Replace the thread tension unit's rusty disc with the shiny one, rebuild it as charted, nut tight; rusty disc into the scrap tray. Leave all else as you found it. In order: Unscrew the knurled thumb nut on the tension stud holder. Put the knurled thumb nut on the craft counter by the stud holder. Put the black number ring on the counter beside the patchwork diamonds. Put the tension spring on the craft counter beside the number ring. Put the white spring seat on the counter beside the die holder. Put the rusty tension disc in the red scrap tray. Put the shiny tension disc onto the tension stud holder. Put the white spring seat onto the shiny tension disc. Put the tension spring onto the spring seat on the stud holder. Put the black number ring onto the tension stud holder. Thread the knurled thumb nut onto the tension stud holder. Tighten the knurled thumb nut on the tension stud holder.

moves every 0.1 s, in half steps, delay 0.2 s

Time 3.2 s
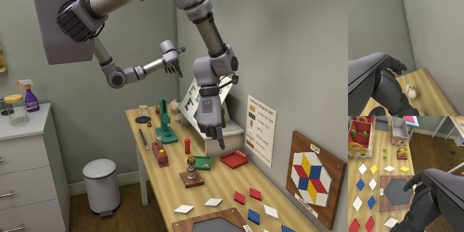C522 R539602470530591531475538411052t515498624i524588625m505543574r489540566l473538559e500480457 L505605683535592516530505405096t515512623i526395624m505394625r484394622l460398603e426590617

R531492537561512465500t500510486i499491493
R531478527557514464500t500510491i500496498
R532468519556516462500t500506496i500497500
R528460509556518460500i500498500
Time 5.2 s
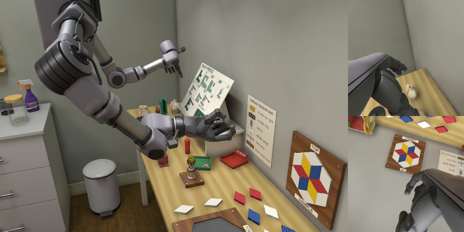C522 R540578445583446484555574538021t515521608i523571609m505544575r489540566l473537559e442528411 L505606683535592516530505405096t515512623i526395624m505394625r484394622l460398603e426590617

R448548471549520501500
R447550477549520500500
R448550481549522500500
R447550487551522499500
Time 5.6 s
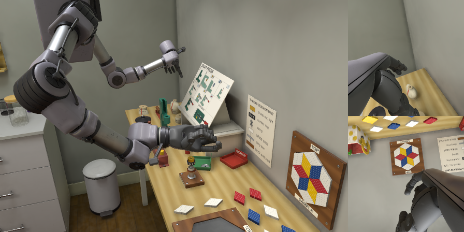C522 R529587436578458453563558552021t515521608i523571609m505544575r489540566l473537559e428539412 L505605683535592516530505405096t515512623i526395624m505394625r484394622l460398603e426590617

R448548491552520497500
R446550495552520495500
R447548499552522493500
R448548505552522493500
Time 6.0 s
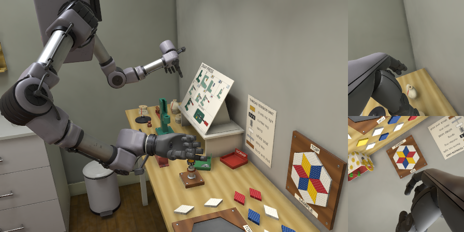C522 R517599432568480429572535559021t515521608i523571609m505544575r489540566l473537559e414549418 L505605683535592516530505405096t515512623i526395624m505394625r484394622l460398603e426590617

R451546509553522491500
R451544513553522489500
R450544517552524487500
R453542522552524487500
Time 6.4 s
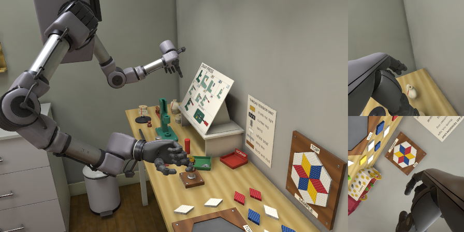C522 R505610432555507417583508555021t515521608i523571609m505544575r489540566l473537559e402556426 L505605683535592516530505405096t515512623i526395624m505394625r484394622l460398603e426590617

R456540524554524484500
R456538528552524483500
R457538530554526482500
R460534536553528480500
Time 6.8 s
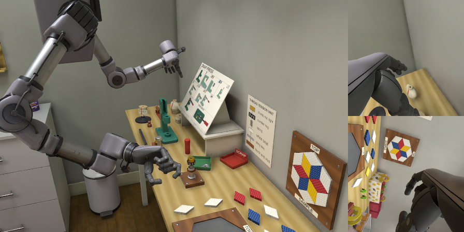C522 R494621436542536417591480537021t515521608i523571609m505544575r489540566l473537559e392563436 L505605683535592516530505405096t515512623i526395624m505394625r484394622l460398603e426590617

R462532537551528479500
R462530539553530476500
R465528541553530476500
R467524542552532474500
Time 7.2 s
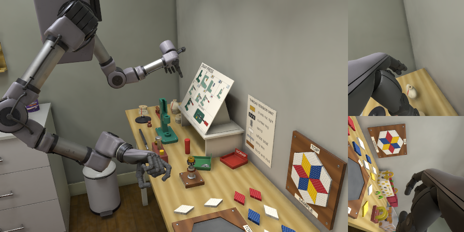C522 R485629444533561428590457506021t515521608i523571609m505544575r489540566l473537559e383568449 L505605683535592516530505405096t515512623i526395624m505394625r484394622l460398603e426590617

R468522546552532473500
R470518548550534473500
R474516547548534473500
R477514545546534472500
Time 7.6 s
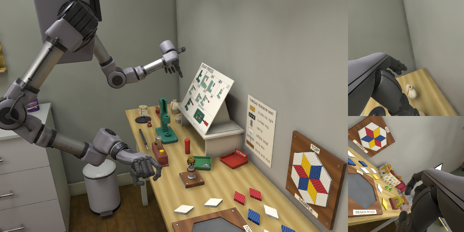C522 R477635454532580449578447466021t515521608i523571609m505544575r489540566l473537559e375571463 L505605683535592516530505405096t515512623i526395624m505394625r484394622l460398603e426590617

R481510540542532474500
R484506533533526480500
R488504526525520483500
R494502513515512491500
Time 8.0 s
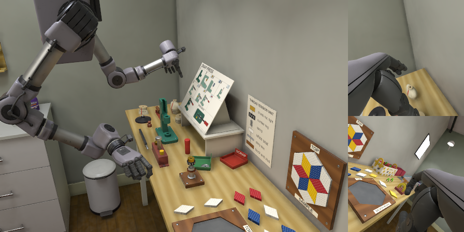C522 R472639464539587469554451432021t515521608i523571609m505544575r489540566l473537559e371573478 L505605683535592516530505405096t515512623i526395624m505394625r484394622l460398603e426590617

hold
R500500500
hold
hold
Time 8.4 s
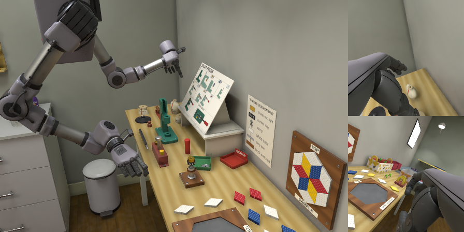C522 R471639468543587475543457421021t515521608i523571609m505544575r489540566l473537559e369572483 L505605683535592516530505405096t515512623i526395624m505394625r484394622l460398603e426590617

B500500505
B500500515
B499500529
B499501542
B499501553
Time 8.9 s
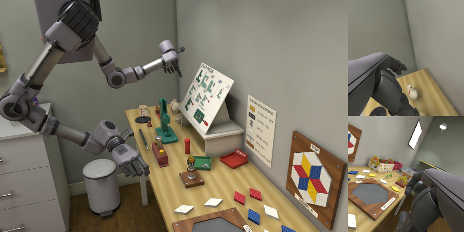C522 R472639470543587476544456422021t515521608i523571609m505544575r489540566l473537559e370572483 L502605685535592517531505405096t515512623i526395624m505394625r484394622l460398603e425590618

B499501563
B499501570
B499501573
B499501575
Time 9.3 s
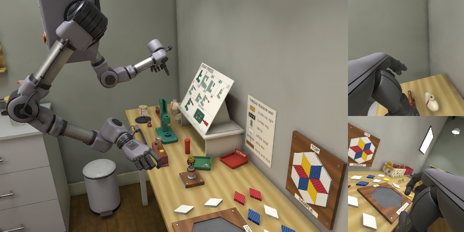C522 R481639479546587482554456428021t515521608i523571609m505544575r489540566l473537559e380572479 L483605697532592521543505410096t515512623i526395624m505394625r484394622l460398603e413590620

B499501575
B499501570
B498501564
B499501557
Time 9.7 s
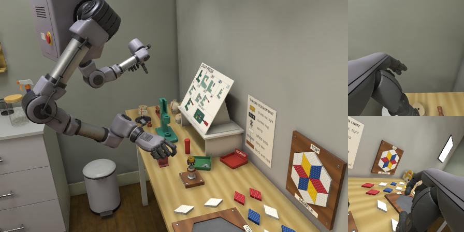C522 R494639501549587493570456444021t515521608i523571609m505544575r489540566l473537559e394573475 L443605712526592528564505423096t515512623i526395624m505394625r484394622l460398603e395590621

B499500545
B499500533
B500500518
hold
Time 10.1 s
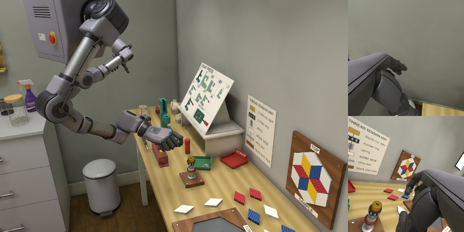C522 R499639517549587502579456456021t515521608i523571609m505544575r489540566l473537559e406572475 L413605716521592532576505435096t515512623i526395624m505394625r484394622l460398603e382590619

hold
hold
hold
hold
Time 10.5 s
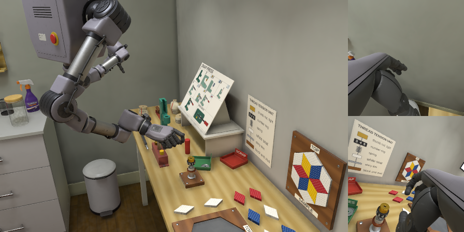C522 R500639520549587504580456459021t515521608i523571609m505544575r489540566l473537559e408572475 L407605717520592533578505438096t515512623i526395624m505394625r484394622l460398603e380590618

hold
R500506500e500506500 L500506500e500506500
R500516500e500516500 L500516500e500516500
R500522500e500524500 L500524500e500524500
R500516500e500518500 L500516500e500518500
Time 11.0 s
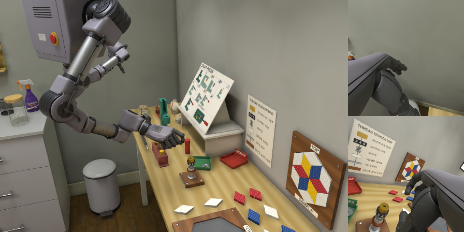C522 R500640520549587503580457459021t515521608i523571609m505544575r489540566l473537559e408573475 L407606717520592533578505438096t515512623i526395624m505394625r484394622l460398603e380591618

hold
hold
hold
hold
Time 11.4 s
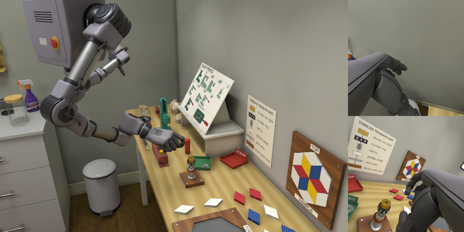C522 R500643520549587503580456459021t515521608i523571609m505544575r489540566l473537559e408576475 L407609717520592533578505438096t515512623i526395624m505394625r484394622l460398603e380594618

R509506503501506504500
R517514503503516508500
R525514506509532515500
R530512507512548522500
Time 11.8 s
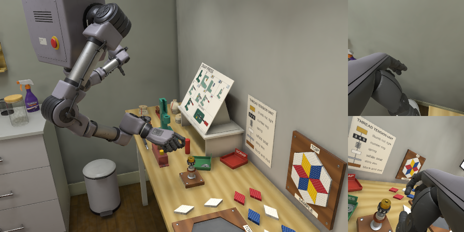C522 R501644520548588503580458456021t515521608i523571609m505544575r489540566l473537559e409577476 L407609717520592533578505438096t515512623i526395624m505394625r484394622l460398603e380594618

R530512509513560528500
R528512509514566532500
R526510510514568534500
R528512509514568534500
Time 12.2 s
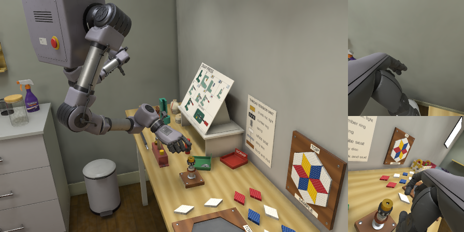C522 R507647521532595496564476427021t515521608i523571609m505544575r489540566l473537559e415587487 L407609717520592533578505438096t515512623i526395624m505394625r484394622l460398603e380594618

R528514509512564532500
R528514507511554527500
R521516504507540519500
R514518501504524513500
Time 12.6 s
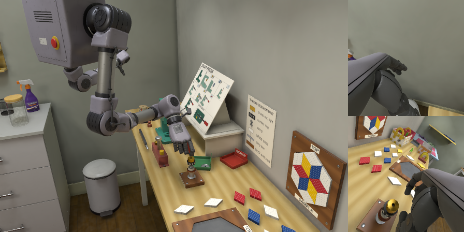C522 R512650523508600498526496404021t515521608i523571609m505544575r489540566l473537559e436597496 L407609717520592533578505438096t515512623i526395624m505394625r484394622l460398603e380594618

R506514501
hold
R500500500500500500500
hold
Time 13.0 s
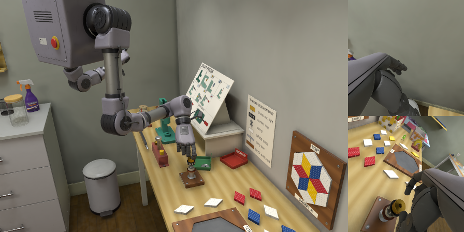C522 R514653524500600500511500401021t515521608i523571609m505544575r489540566l473537559e448598497 L407609717520592533578505438096t515512623i526395624m505394625r484394622l460398603e380594618

R502502500500502500500
R500512500500504500500t500501500
R500520500500506500500
R500526500500506500500
R502524500500506500500
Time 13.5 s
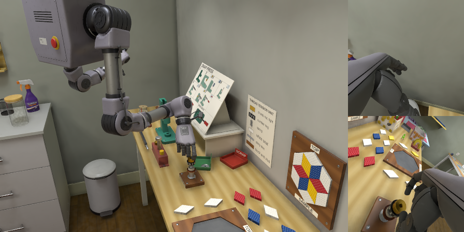C522 R514654524500600500510500401021t515521608i523571609m505544575r489540566l473537559e449599498 L407609717520592533578505438096t515512623i526395624m505394625r484394622l460398603e380594618

R500514500
R500504500
hold
hold
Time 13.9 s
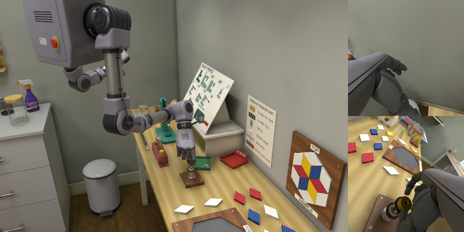C522 R514659524500600500506500400020t516522608i523571609m505544575r489540566l473537559e450599499 L407609717520592533578505438096t515512623i526395624m505394625r484394622l460398603e380594618

Rt500501500i500499500
Rt500504500i500496500
Ri500496500
Rt500504500i500495500
Rt500498500i500496500
Ri500496500
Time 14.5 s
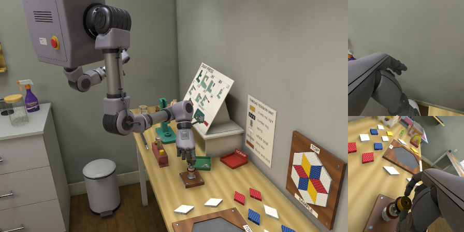C522 R514659524500600500506500400017t515524608i523568609m505544575r489540566l473537559e450599499 L407609717520592533578505438096t515512623i526395624m505394625r484394622l460398603e380594618

Ri500495500
hold
Rt501504499i500497498m500500499r500500499
Rt501513496i499491494m500500497r500500497l500501498
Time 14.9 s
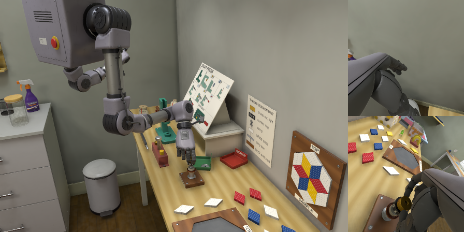C522 R514659523500600500506500400016t515523608i522564609m505544575r489540566l473537559e450599499 L407609717520592533578505438096t515512623i526395624m505394625r484394622l460398603e380594618

Rt502520493i499484490l500500497
Rt502520492i499482489m500500497r500500497
R500500500500498500500t503521492i498480489m500500497r500500497l500500498
R500500500500488500500m500500497r500500497l500500498
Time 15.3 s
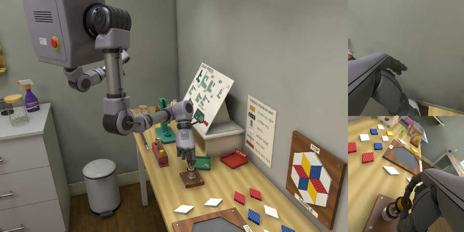C522 R514659524500600500506500400012t515526608i522562609m505544572r489540564l473538558e450599499 L407609717520592533578505438096t515512623i526395624m505394625r484394622l460398603e380594618

R498500500500476500500m500500497r500500497l500500498
R500500500500458500500t505521491i498480488m500500497r500501497l500500498
R500502498500440500500
R500502498500418500500i498480487m500500497r500501497l500501498
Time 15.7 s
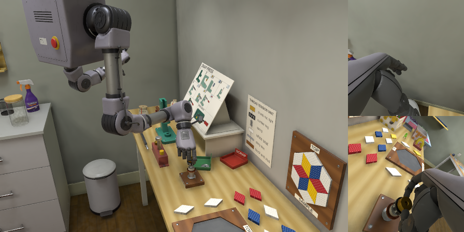C522 R515659524500600500512500401011t513526608i522562610m505544569r489540561l473537555e448599498 L407609717520592533578505438096t515512623i526395624m505394625r484394622l460398603e380594618

R502502498500402500500
R502502498500394500500t506521490m500500497r500501498l500501498
R502502498502394500500
R502502500502394500500
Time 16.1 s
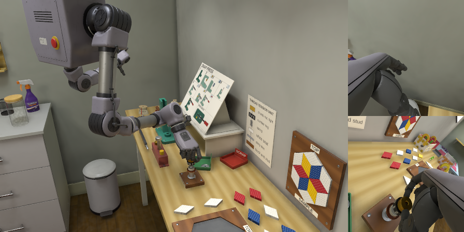C522 R515659523500600500566500425011t513526608i522562610m505544565r488541557l473538553e438595489 L407609717520592533578505438096t515512623i526395624m505394625r484394622l460398603e380594618

R502502500500392500500m500501499r500501500l500501499
R502502500500390500500
R502502500500394502500 L500500500
R500502502500396502500
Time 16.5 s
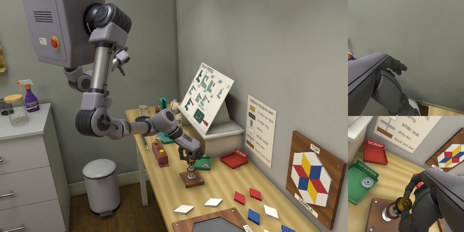C522 R516659524500600500600500494011t513527608i522562610m505544563r488542556l473539551e436585470 L407609717520592533578505438096t515512623i526395624m505394625r484394622l460398603e380594618

R500502502500398500500
R500502500502404500500
R500502500500412502500
R500502500500416502500
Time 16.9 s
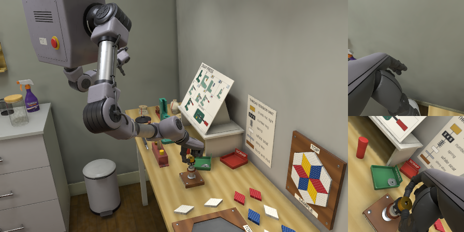C522 R516659524500600499582500557012t513527608i522562610m505545563r488543556l472539551e450573454 L408609717520592533578505438096t515512623i526395624m505394625r484394622l460398603e380594618

R500502500500420502500
R500502500498420500500
R500502500498416500500
R498502500498410502500
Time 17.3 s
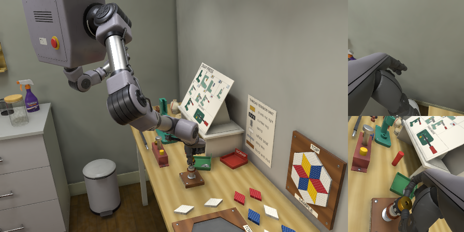C522 R516659525500600501531499595012t513527608i522562610m505545563r488543556l472539551e471563449 L407609717520592533578505438096t515512623i526395624m505394625r484394622l460398603e380594618

R498502500500402502500
R496502501500396502500
R496502501500394500500t507521490l500501500
R496502501498392500500
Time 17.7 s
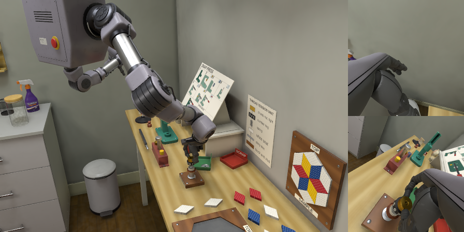C522 R516659525500600500460500592012t513527608i522562610m505545563r488543556l472539551e487562454 L408609717520592533578505438096t515512623i526395624m505394625r484394622l460398603e380594618

R496502499498396500500
R496502499498408502500
R498502498498430502500
R498502500498464500500
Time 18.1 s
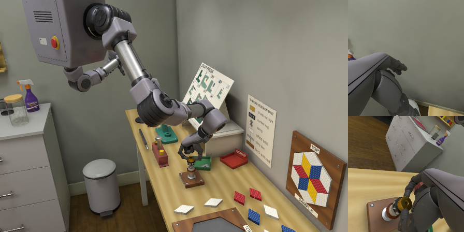C522 R515659526500600500411500546012t514527609i522562610m505545563r488543556l472540551e486577469 L407609717520592533578505438096t515512623i526395624m505394625r484394622l460398603e380594618

hold
R500502500500498500500
hold
hold
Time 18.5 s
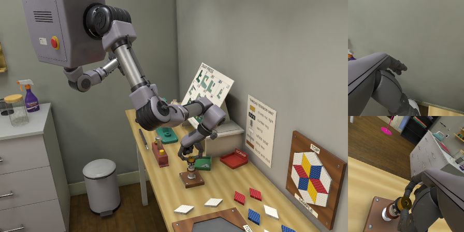C522 R515659525500600500400500507012t515527609i522562610m505545563r488543556l472540551e484584477 L407609717520592533578505438096t515512623i526395624m505394625r484394622l460398603e380594618

Rt503512495i499488494
Rt500501500i500499500
Rt500499500i500501500
hold
Rt500499500
Rt500498500i500501500
Rt500495500i500504500
Rt501493501i501508500m500499505r500498504l500498504
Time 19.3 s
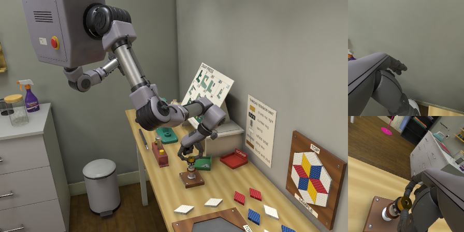C522 R515659525500600500400500506014t514525609i522564610m505545563r488543556l472540551e484584478 L407609717520592533578505438096t515512623i526395624m505394625r484394622l460398603e380594618

Rt501497500i501506500m500498507r500499505l500499504
Rt501501500i500503500m500499508r500499505l500499504
R500500500500512500500t500503499m500500506r500499505l500499504
R502500500500538500500m500501504r500499505l500499504
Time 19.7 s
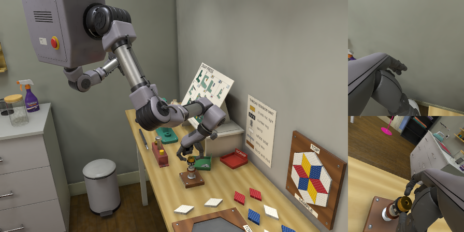C522 R515659525500600500400500506023t515519609i523571610m505543567r488541559l473539554e484584478 L407609717520592533578505438096t515512623i526395624m505394625r484394622l460398603e380594618

R504500499500568500500r500499504l500499503
R504498499500592500500m500500501
R504498499500606500500m500500501
R504500499502608500500l500500501
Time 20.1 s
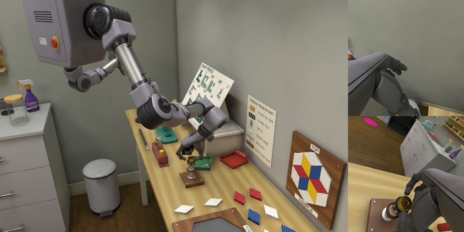C522 R515659526500600500403500524021t515522608i523571610m505544573r489540565l473538558e486579471 L407609717520592533578505438096t515512623i526395624m505394625r484394622l460398603e380594618

R504500497502608500500
R504500497502606500500
R504500497502600498500
R500500498502592498500
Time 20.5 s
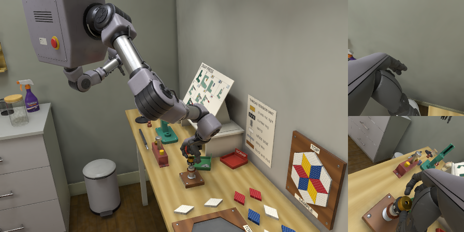C522 R516659525500600499447501585020t515522608i523571610m505544574r489540566l473538559e487563456 L407609717520592533578505438096t515512623i526395624m505394625r484394622l460398603e380594618

R498498498502584498500
R500498500502580498500
R500498500502580498500
R498500498502582498500
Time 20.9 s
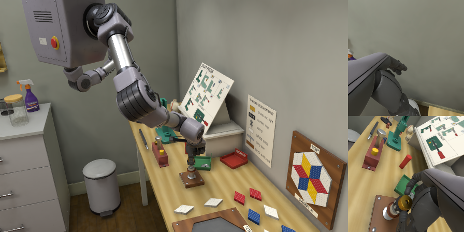C522 R516659524499600499522501598020t515522608i523571610m505544574r489540566l473538560e473563449 L407609717520592533578505438096t515512623i526395624m505394625r484394622l460398603e380594618

R498500498500588498500
R498502498500600498500
R500500498499606496500
R498500498499610496500
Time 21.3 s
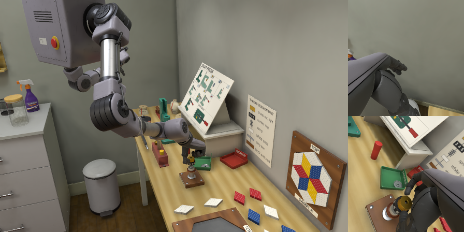C522 R516659524499600500574501567020t515522608i523571610m505544574r489540566l473538560e452572453 L407609717520592533578505438096t515512623i526395624m505394625r484394622l460398603e380594618

R498500498500612498500
R498500498500610498500
R498498500498610498500
R496498501498610500500
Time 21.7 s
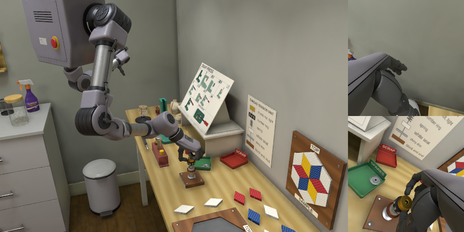C522 R516659523500600501600500495020t515522608i523571610m505544574r489540566l473538560e437584469 L407609717520592533578505438096t515512623i526395624m505394625r484394622l460398603e380594618

R494498503498612500500
R496500503498610500500
R496498503498602502500
R498498502496590503500
